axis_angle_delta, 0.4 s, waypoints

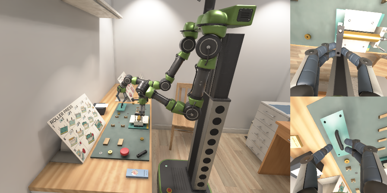R 643 -273 949, 0 0 -100, -97 24 0, 30, tips 0 -24 145, 12 23 146, -12 23 147. L 420 61 993, 1 2 -100, 0 -100 -2, 9, tips 0 13 144, 12 -13 146, -12 -13 146. Base. Camera 378 1008 1510, 2 -93 -37, -100 -4 3

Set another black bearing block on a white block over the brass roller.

right position: 0.0 0.0 0.0; gripper: 3.0; thumb: 0.0 0.1 0.0; index: 0.0 0.0 0.0; middle: 0.0 0.0 0.0
left position: 0.6 0.1 -0.9; rotation: 0.97 -0.26 0.00 1.9; gripper: 0.0; thumb: 0.0 -1.1 -0.4; index: 0.0 1.0 -0.4; middle: 0.0 1.0 -0.4
base: 0.0 0.0 0.0
